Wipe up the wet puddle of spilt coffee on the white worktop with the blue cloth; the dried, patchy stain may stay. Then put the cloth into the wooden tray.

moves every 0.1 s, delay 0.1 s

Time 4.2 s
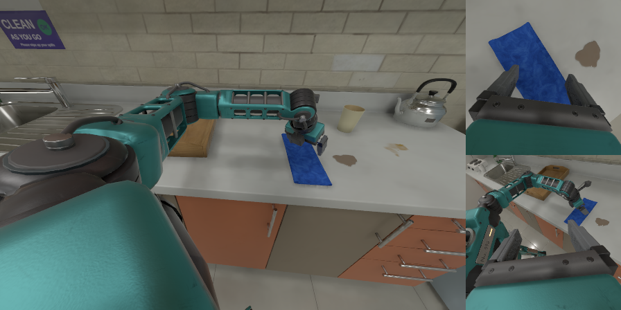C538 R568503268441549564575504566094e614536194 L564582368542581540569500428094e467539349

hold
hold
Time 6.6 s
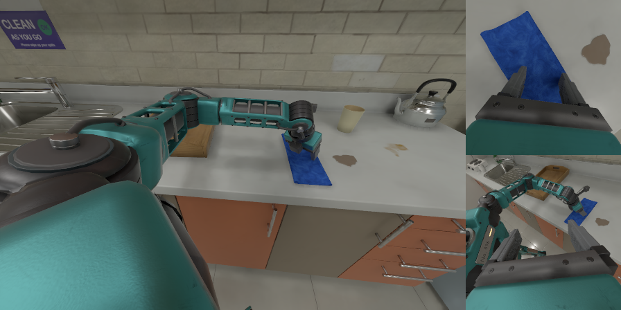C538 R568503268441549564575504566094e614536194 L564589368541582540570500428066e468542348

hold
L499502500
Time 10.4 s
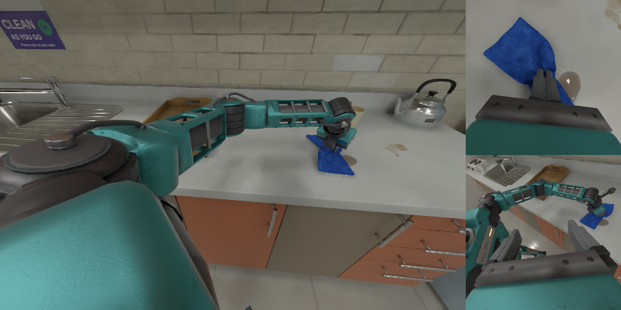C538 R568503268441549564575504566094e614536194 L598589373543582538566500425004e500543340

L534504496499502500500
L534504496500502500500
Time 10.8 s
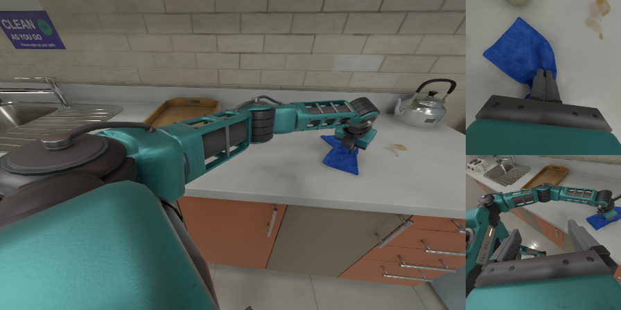C538 R568503268441549564575504566094e614536194 L611589371544582537564500423004e516542330

L528504486500503500500
L521504477500502500500
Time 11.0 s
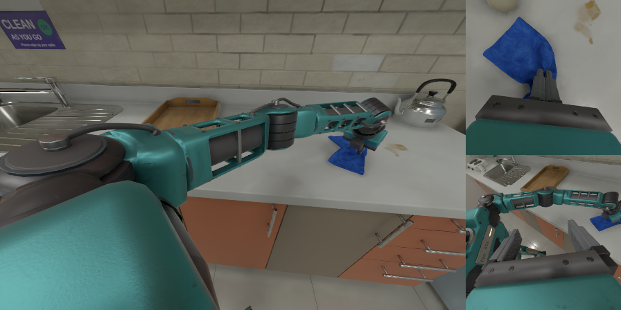C538 R568503268441549564575504566094e614536194 L617589369545582536562500422004e524540322

L512503472500503500500
L503503469500503500500
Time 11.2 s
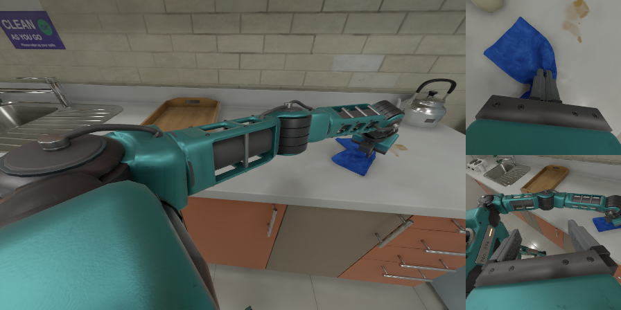C538 R568503268441549564575504566094e614536194 L620589361546581535561500420004e525541321

L492504470
L483504474499501501500
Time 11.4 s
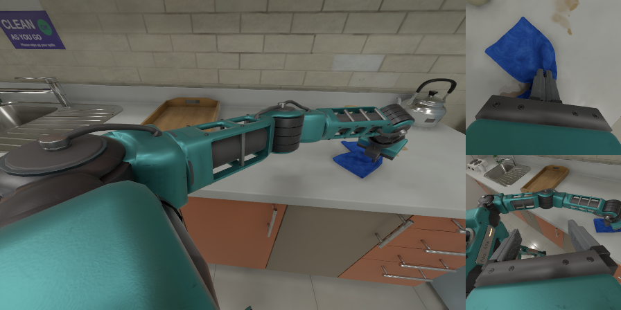C538 R568503268441549564575504566094e614536194 L619589356547581535560500420004e521542325

L475504483
L469504492499499501500
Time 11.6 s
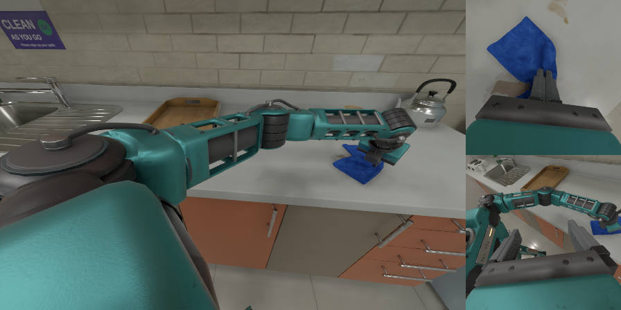C538 R568503268441549564575504566094e614536194 L614589352547581535560500420004e515542331

L466505499
L465505503499498501500
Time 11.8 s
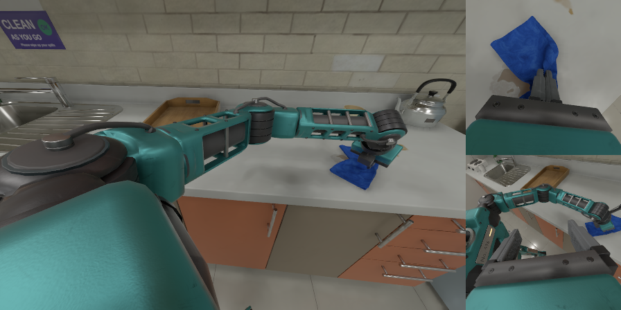C538 R568503268441549564575504566094e614536194 L607589352547581535560500420004e508543336

L465505504
L465505504499498501500
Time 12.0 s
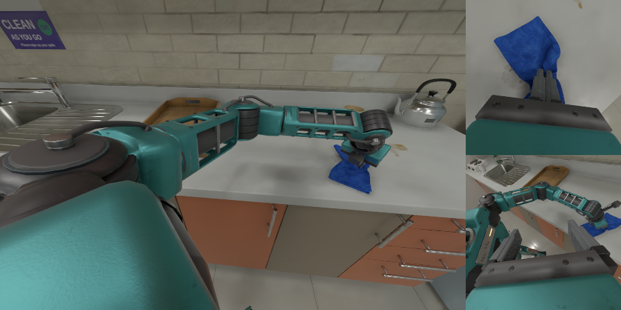C538 R568503268441549564575504566094e614536194 L600589352547581536561499421004e501543340

L465505505
L465505507500498502500
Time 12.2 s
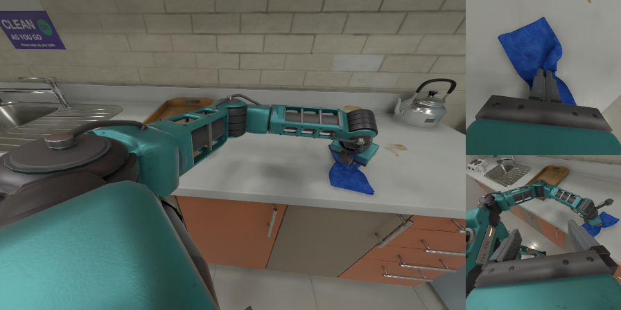C538 R568503268441549564575504566094e614536194 L593589353546581536562499422004e494544343

L466505509500497502500
L467505511500497502500
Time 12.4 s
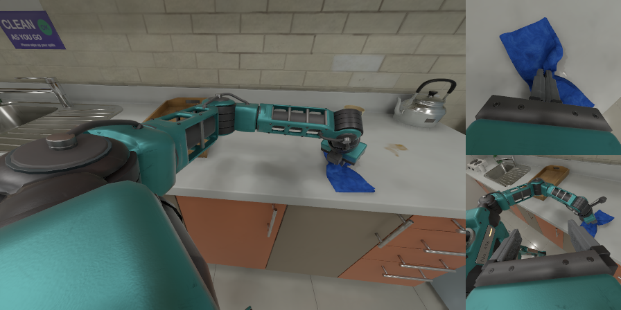C538 R568503268441549564575504566094e614536194 L586589355545581537564500423004e488544345

L469505512499497501500
L474505511499497501500
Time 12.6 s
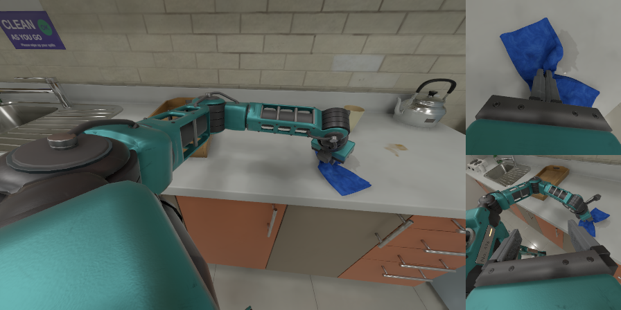C538 R568503268441549564575504566094e614536194 L579589357545581538565499424004e482544347

L480505509
L485505507
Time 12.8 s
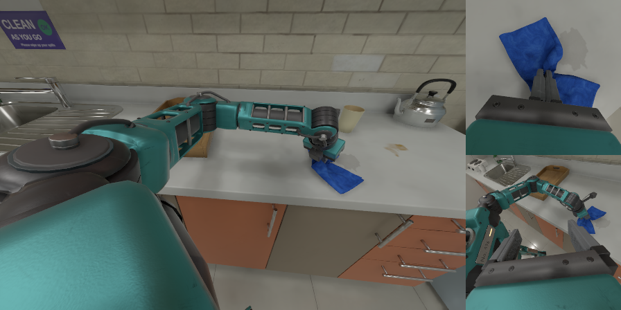C538 R568503268441549564575504566094e614536194 L575589359544581538566499425004e478543347

L490505505500499502500
L494505503
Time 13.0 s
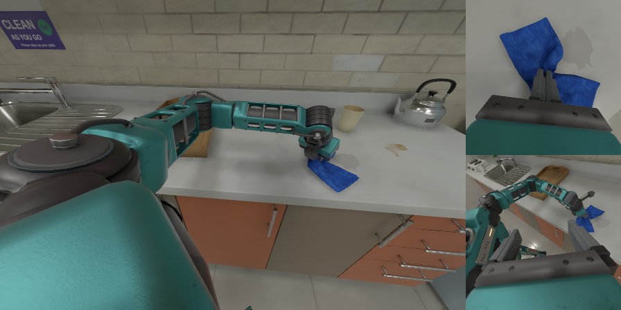C538 R568503268441549564575504566094e614536194 L573589360544581539567500425004e476543348

hold
hold
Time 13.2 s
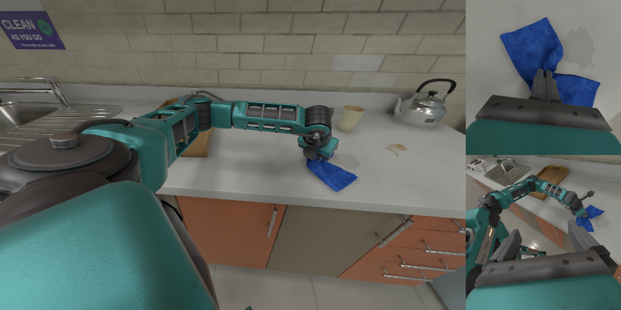C538 R568503268441549564575504566094e614536194 L573589360543581539567500426004e476543348

hold
L493492503499498501500
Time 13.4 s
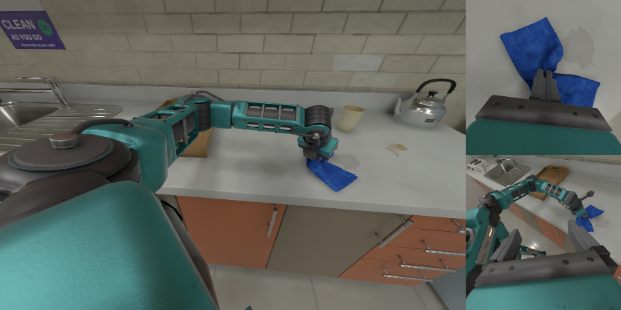C538 R568503268441549564575504566094e614536194 L573589360543581539567500426004e476543348

L486481507499496501500
L480467510500495500500
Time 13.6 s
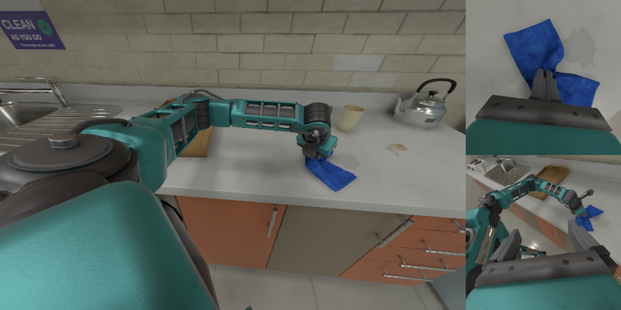C538 R568503268441549564575504566094e614536194 L570585361542582539569500428004e474541348

L476458510500494500500
L475454511500494500500
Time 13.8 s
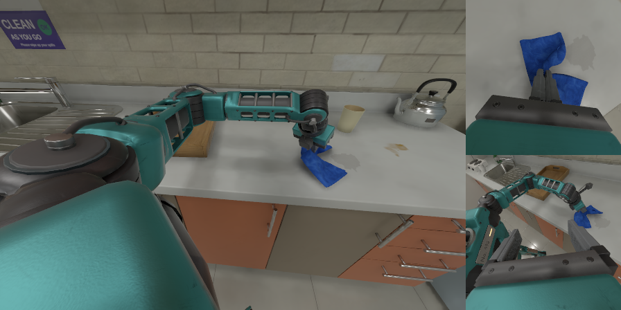C538 R568503268441549564575504566094e614536194 L565576363540582541572500431004e470538349

L475455511500494500500
L475455511500493500500
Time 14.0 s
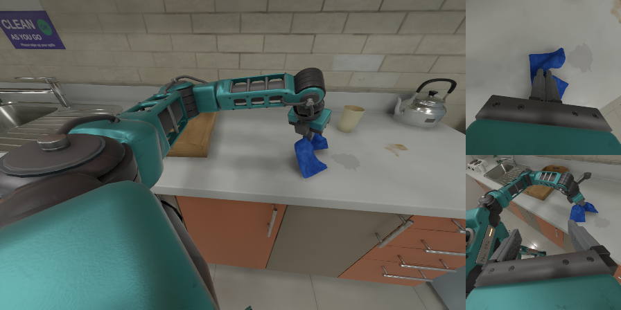C538 R568503268441549564575504566094e614536194 L559566366538582543575499434004e466534349

L474456512501493501500
L471459513501493501500
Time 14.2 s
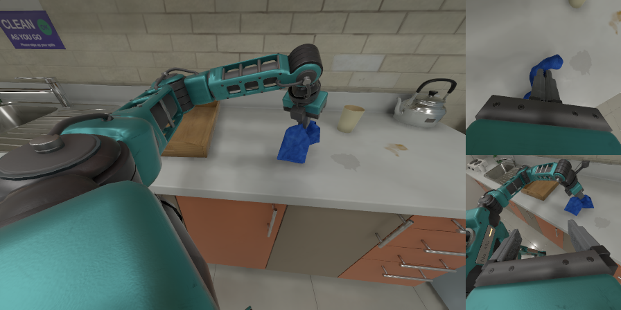C538 R568503268441549564575504566094e614536194 L553556368536582545579500438004e463531349

L466462515500493500500
L461469517500491500500e476488497
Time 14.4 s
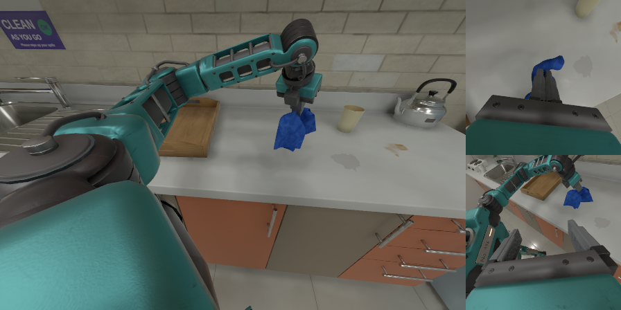C538 R568503268441549564575504566094e614536194 L546547371533582547582500443004e458528349

L457476519500489500500e474491496
L454484520500489500500e470496494
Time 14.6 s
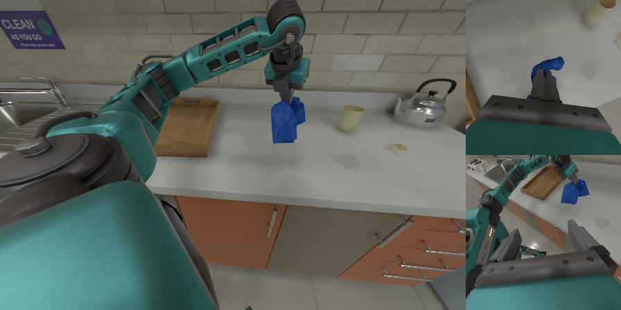C538 R568503268441549564575504566094e614537194 L536542375529581550586500449004e452526348

L451491521500489500500e467499492
L450496521500489501500
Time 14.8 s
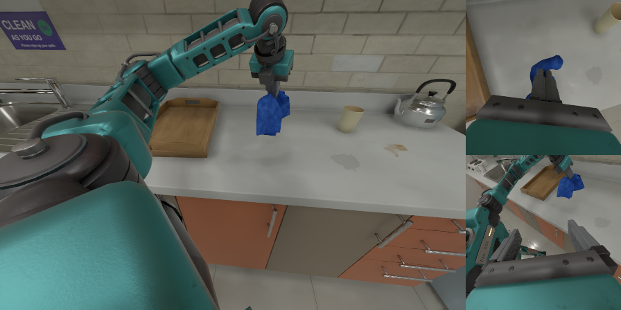C538 R568503268441549564575504566094e614537194 L525540380525581552590500457004e445526346

L451498521500489501500
L450501521500489500500
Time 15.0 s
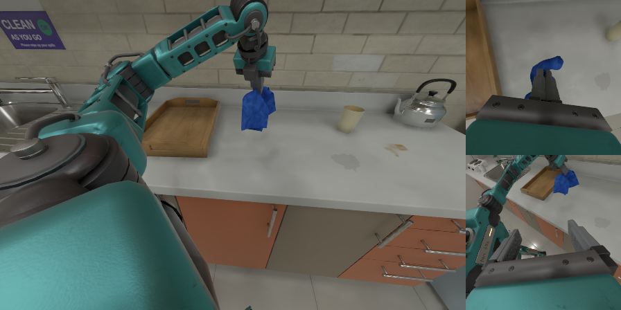C538 R568503268441549564575504566094e614537194 L514539384520582554593500464004e438527343

L450501521500489500500
L450499521500489500500
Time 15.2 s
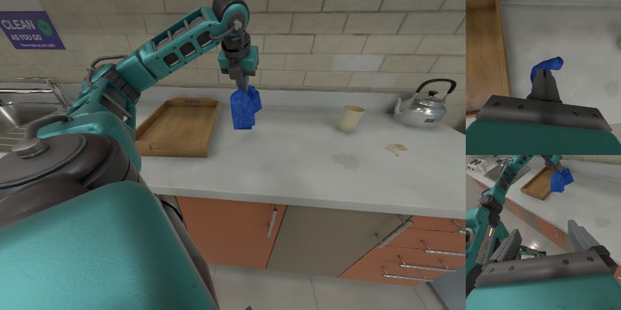C538 R568503268441549564575504566094e614537194 L500539390515582556597500474004e431528340

L450499521501489501500
L450500520501489501500
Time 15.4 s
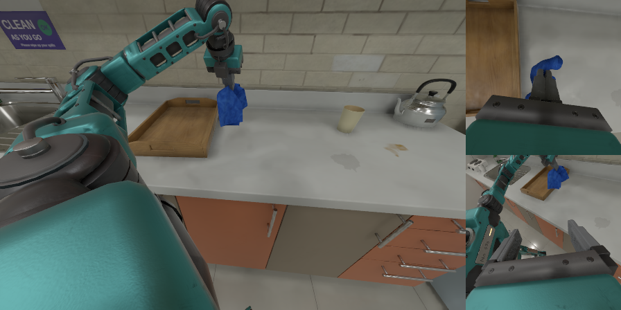C538 R568503268441549564575504566094e614537194 L489539395510581557598501482004e425528337

L450500520500489500500
L451500521500489500500
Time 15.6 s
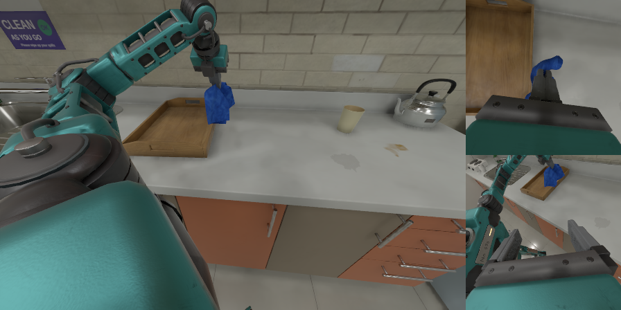C538 R568503268441549564575504566094e614537194 L480539398506581558599500488004e420528334

L450500521500489500500
L450500520500489500500
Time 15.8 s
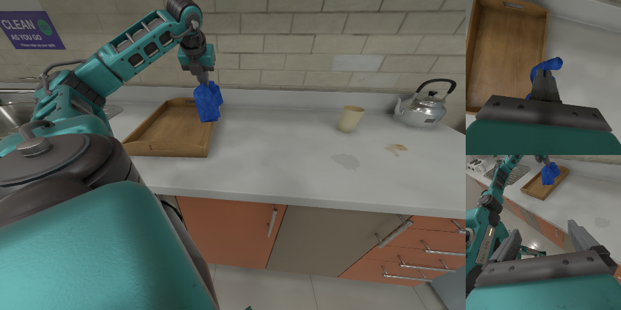C538 R568503268441549564575504566094e614537194 L469539403502582558600500497004e417529331

L450501520501488500500e489503491
L452509519501488501500e490504492
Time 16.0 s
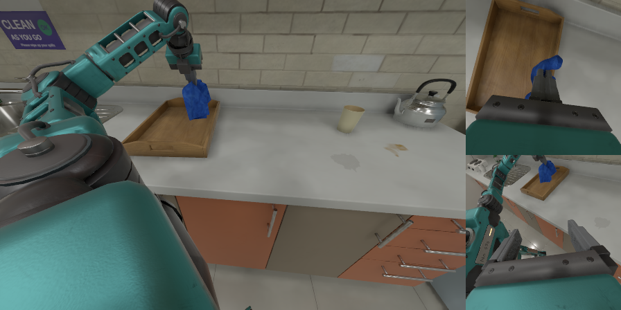C538 R568503268441549564575504566094e614536194 L458539407497581558600500505004e414529329

L456519517500488501500e489503490
L468532513500492500500e488501489
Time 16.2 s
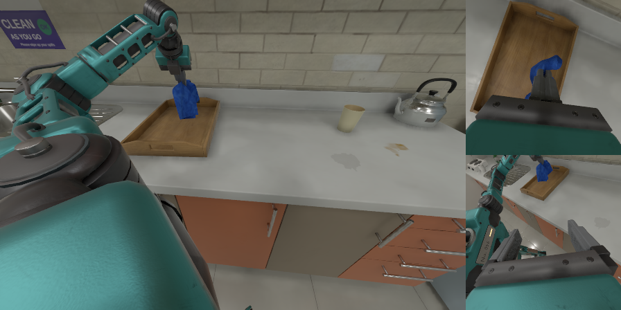C538 R568502268441549564575504566094e614536194 L448543411491581557599501514004e412529326

L480544508e486502486
L490550503e487502487
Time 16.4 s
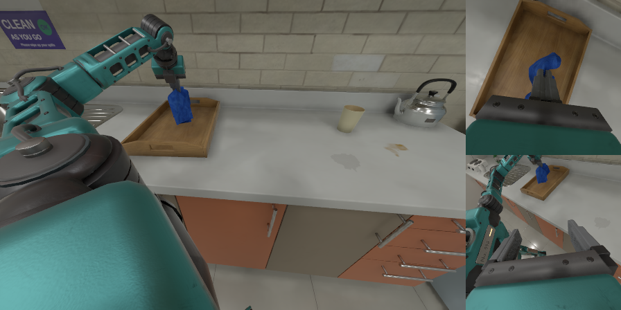C538 R568503268441549564575504566094e614536194 L443553413490581557599501517004e409530323

L497551500e491501490
L500546499e494500494
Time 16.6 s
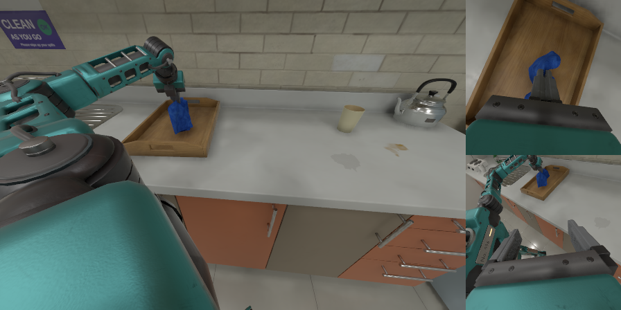C538 R568503268441549564575504566094e614536194 L442564413490581557599501517004e407530321

L500541499
L500533500
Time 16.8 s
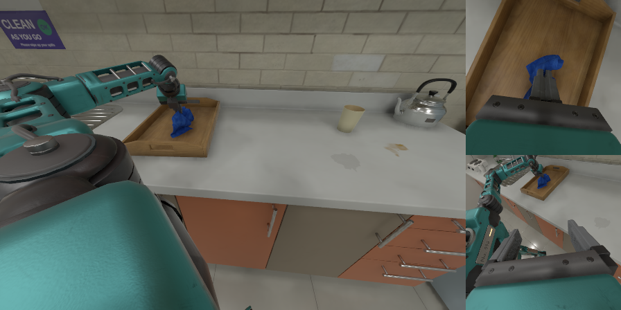C538 R568503268441549564575504566094e614536194 L442574413490581557599501517004e407530320

L500527500
L500520500
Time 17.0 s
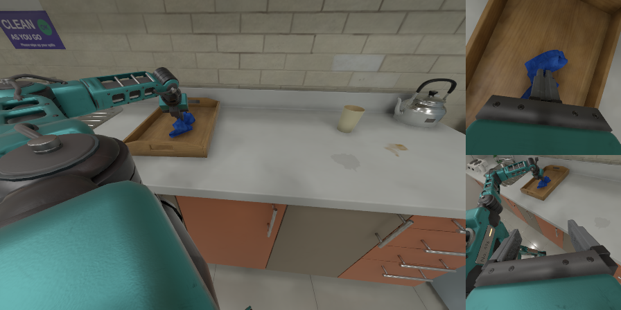C538 R568503268441549564575504566094e614536194 L442580413490581557599501517004e407530320

L500515500
L500508500
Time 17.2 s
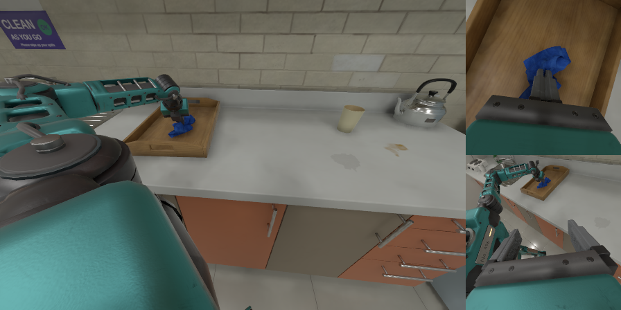C538 R568503268441549564575504566094e614536194 L442583413490581557599500517004e407530321

hold
hold
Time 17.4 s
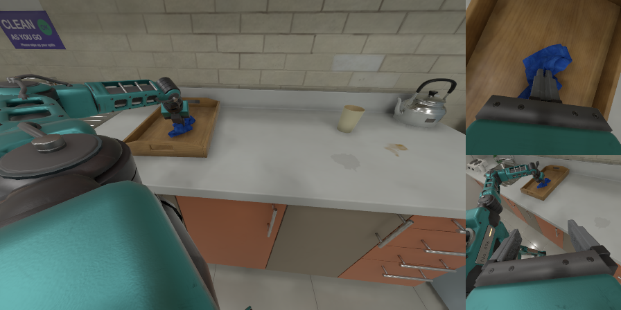C538 R568503268441549564575504566094e614536194 L442584413490581557599501517004e407530321

hold
L500500500500500500540
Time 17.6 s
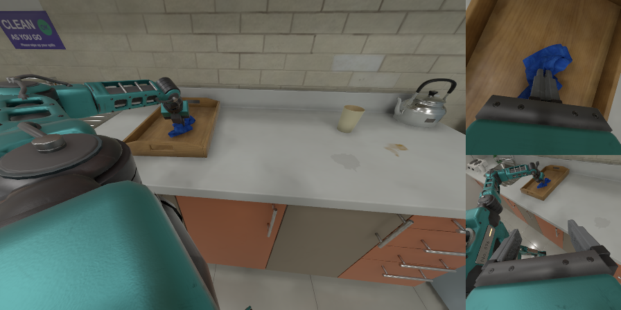C538 R568503268441549564575504566094e614536194 L442584413490581557599501517004e407530321

L500500500500500500540
L500500500500500500540
